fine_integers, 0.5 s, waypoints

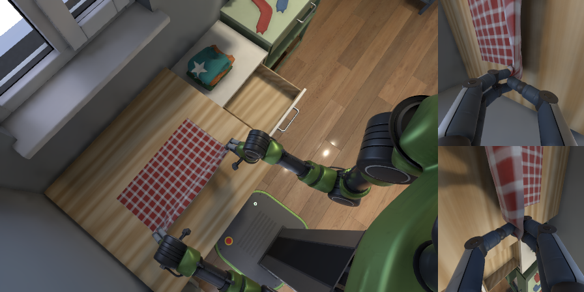R 409 -154 871, 62 1 -78, 78 0 62, 0, tips 0 -2 141, 12 6 145, -12 5 144. L 410 270 872, 60 0 -80, -79 17 -59, 0, tips 0 2 140, 12 -9 145, -12 -2 143. Base. Camera 285 133 1918, 15 -24 -96, -79 -61 3
40892,-15424,87109,18377,18379,6469,0,0,-161,14051,1152,553,14511,-1151,465,14449,41028,26964,87233,-16696,19884,-5574,0,0,220,14037,1151,-899,14511,-1152,-235,14272,0,0,0

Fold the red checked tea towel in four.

44947,-15323,89138,18072,18041,6949,0,0,1268,13249,1152,-932,13737,-1151,-960,13723,45060,26993,89200,-16344,19374,-5935,0,0,-1155,13233,1151,830,13703,-1151,692,13762,-16,-1,-1
